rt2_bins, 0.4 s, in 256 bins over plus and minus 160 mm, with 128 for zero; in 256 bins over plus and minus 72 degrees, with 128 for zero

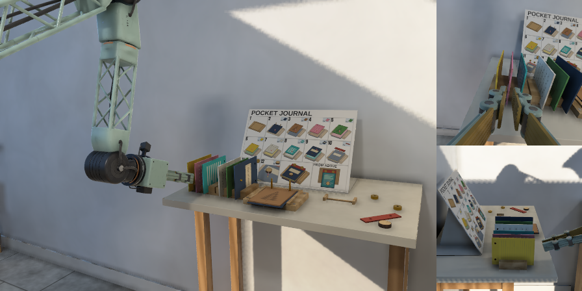R 853 -19 78, 94 -6 -34, -6 -100 0, 13. Base. Camera -139 -732 423, 85 50 -19, 50 -87 -4

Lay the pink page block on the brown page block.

0 134 128 128 128 128 128 236 128 128 128
